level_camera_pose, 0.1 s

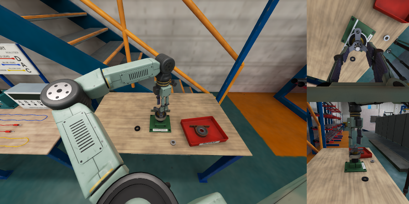R 46 420 430, 0 100 -1, 48 0 -88, 49. Base. Camera 602, 0 68 74, 100 0 0
R511605357500600499548500412049 B500500500

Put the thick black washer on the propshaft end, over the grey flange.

R508600357500600499549500413052
